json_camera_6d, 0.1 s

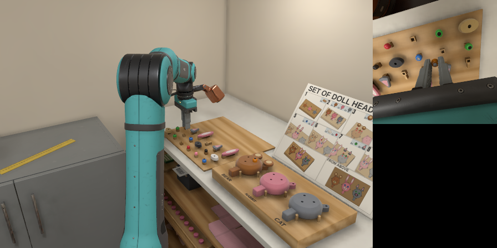R -1 4 1435, 4 91 41, -47 -35 81, 15. Base. Camera 666, -3 -91 -41
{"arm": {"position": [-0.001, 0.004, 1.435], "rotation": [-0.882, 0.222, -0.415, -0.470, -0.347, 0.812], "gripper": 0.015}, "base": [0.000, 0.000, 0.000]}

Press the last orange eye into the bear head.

{"arm": {"position": [0.034, 0.011, 1.385], "rotation": [-0.878, 0.224, -0.423, -0.477, -0.344, 0.809], "gripper": 0.009}, "base": [0.000, 0.000, 0.000]}
